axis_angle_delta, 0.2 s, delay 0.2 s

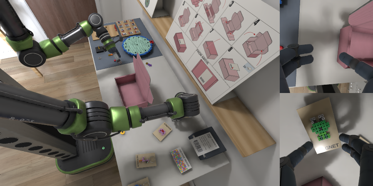R 647 -203 48, 2 -2 -100, -46 -89 1, 56, tips 0 -36 145, 12 34 147, -12 40 146. L 443 192 119, 35 -19 -92, 2 -98 21, 46, tips 0 32 129, 12 -31 130, -12 -31 130. Base. Camera 346 -415 723, 20 49 -85, 95 -32 3

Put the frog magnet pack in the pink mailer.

right position: -0.3 0.0 0.6; rotation: -0.17 0.97 0.16 0.2; gripper: 4.1; thumb: 0.0 0.4 0.0; index: 0.0 -0.5 0.0; middle: 0.0 -0.2 0.0
left position: 0.0 0.0 0.0; gripper: 4.7; thumb: 0.0 0.1 0.1; index: 0.0 0.0 0.0; middle: 0.0 -0.1 0.0
base: 0.0 0.0 0.0
